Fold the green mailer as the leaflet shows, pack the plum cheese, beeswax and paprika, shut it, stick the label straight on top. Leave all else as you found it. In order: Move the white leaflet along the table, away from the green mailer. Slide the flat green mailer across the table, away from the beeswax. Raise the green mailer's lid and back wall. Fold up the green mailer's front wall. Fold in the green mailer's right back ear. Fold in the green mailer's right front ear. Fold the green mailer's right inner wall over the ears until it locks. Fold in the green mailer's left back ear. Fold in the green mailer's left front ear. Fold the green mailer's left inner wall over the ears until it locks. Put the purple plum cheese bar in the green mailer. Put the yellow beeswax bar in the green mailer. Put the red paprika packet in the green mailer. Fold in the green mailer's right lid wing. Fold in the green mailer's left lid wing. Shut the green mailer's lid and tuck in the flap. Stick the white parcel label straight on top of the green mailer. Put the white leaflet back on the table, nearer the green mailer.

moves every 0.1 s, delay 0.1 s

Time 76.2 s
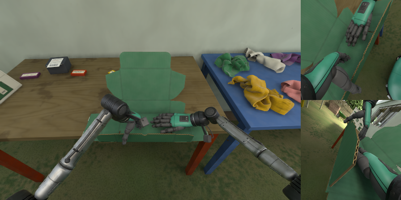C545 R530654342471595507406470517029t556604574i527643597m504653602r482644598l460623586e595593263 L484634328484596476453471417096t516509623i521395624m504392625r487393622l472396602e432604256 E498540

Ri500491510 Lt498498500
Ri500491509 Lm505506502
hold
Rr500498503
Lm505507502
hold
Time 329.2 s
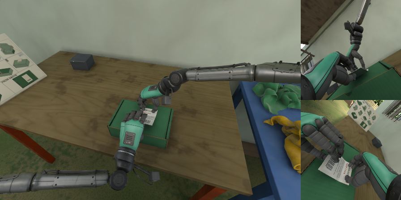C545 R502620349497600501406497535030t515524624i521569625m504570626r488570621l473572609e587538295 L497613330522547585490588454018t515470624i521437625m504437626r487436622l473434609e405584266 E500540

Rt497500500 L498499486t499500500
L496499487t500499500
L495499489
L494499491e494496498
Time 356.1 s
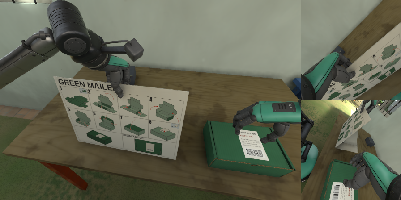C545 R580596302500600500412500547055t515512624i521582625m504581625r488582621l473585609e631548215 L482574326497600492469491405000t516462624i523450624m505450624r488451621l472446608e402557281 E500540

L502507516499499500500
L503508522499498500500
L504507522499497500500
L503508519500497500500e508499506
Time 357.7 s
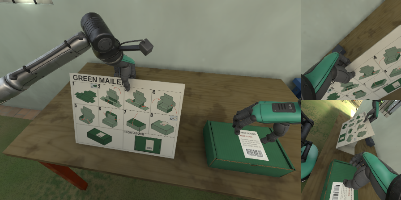C545 R580596302500600500412500547055t515512624i521582625m504581625r488582621l473585609e631548215 L484582344498599488478488403000t515463624i522449624m503449625r487449622l473445609e409558286 E500540

Lt500502500i501499500m500498500r500498500l500498500
Lt500502500i501498500m500498500r500497500l500497500
Lt500506500i500494500m500492500r501493500l500494500
Lt500510500i499487500m500486500r501488500l500490500
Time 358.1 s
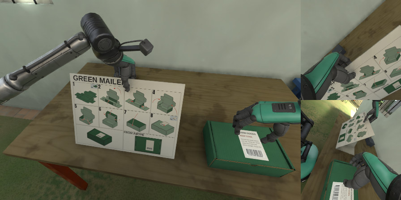C545 R580596302500600500412500547055t515512624i521582625m504581625r488582621l473585609e631548215 L484582344498599488478488403004t516465624i524446625m503447626r487446622l473442609e409558286 E500540

Lt500514500i498482500m501488499r500484500l500489500
Lt499517500i498482500m501487499r500483499l501487501
L500500500t499518500i498482500m500483500r500482499l499481500
Lt500512500m500484500r500488500l500486500
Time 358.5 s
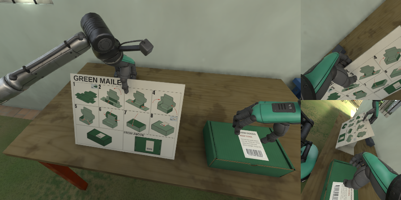C545 R580596302500600500412500547055t515512624i521582625m504581625r488582621l473585609e631548215 L484582344498599488478488403034t515479624i523428625m504433625r488430622l473429610e409558286 E500540

Lt500506500i499493500m500489500r499491500
Lm500495500l500496499
hold
Lr500499500l500498500
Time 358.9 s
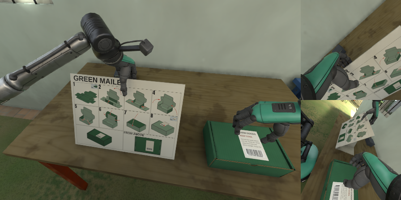C545 R580596302500600500412500547055t515512624i521582625m504581625r488582621l473585609e631548215 L484582344498599488478488403060t515491624i521416625m504416625r487416622l472415609e409558286 E500540

hold
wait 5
L500498500
L500492501
L500484503501500500500
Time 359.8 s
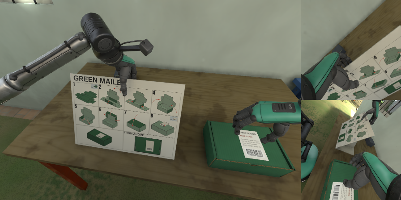C545 R580596302500600500412500547055t515512624i521582625m504581625r488582621l473585609e631548215 L484582344498599488478488403060t515491624i521416625m504416625r487415622l472413609e409558286 E500540

L501475505502500500500
L501468505502500500500
L501469503503500499500
L500474499504500499500
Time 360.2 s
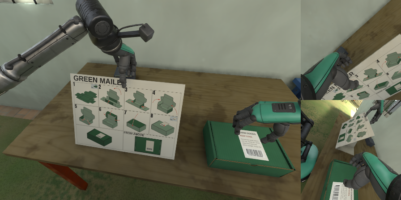C545 R580596302500600500412500547055t515512624i521582625m504581625r488582621l473585609e631548215 L485572345498600490478490403060t515491624i521416625m504416625r487415622l472413609e411555288 E500540

L498478492507501499500
L496481486509501498500
L494483480511501497500
L493484475513501497500e476498483
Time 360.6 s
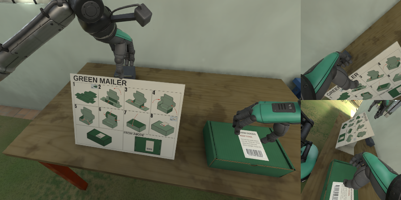C545 R580596302500600500412500547055t515512624i521582625m504581625r488582621l473585609e631548215 L484562343500600500477500403060t515491624i521416625m504416625r487415622l472413609e409552287 E500540

L493487470515502496500
L493490469515502496500
L495495479509501498500
hold
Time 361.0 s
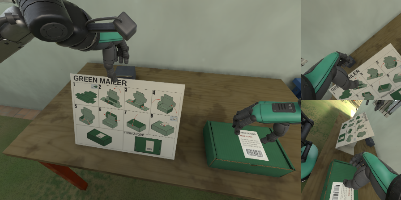C545 R580596302500600500412500547055t515512624i521582625m504581625r488582621l473585609e631548216 L481557332506598521476522405060t515491624i521416625m504416625r487415622l472413609e398552279 E500540

hold
L501500501
hold
hold
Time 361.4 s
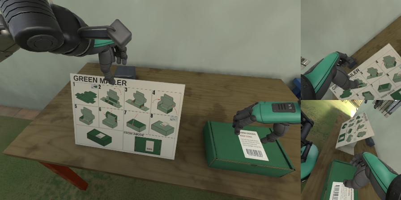C545 R580596302500600500412500547055t515512624i521582625m504581625r488582621l473585609e631548215 L481556330506597523476524406060t515491624i521416625m504416625r487415622l472413609e397552277 E500540

hold
hold
hold
hold
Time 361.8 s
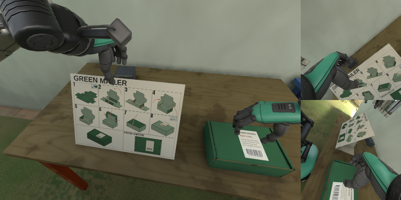C545 R580596302500600500412500547055t515512624i521582625m504581625r488582621l473585609e631548216 L481556330506597523476524406060t515491624i521416625m504416625r487415622l472413609e397552278 E500540

hold
hold
hold
hold
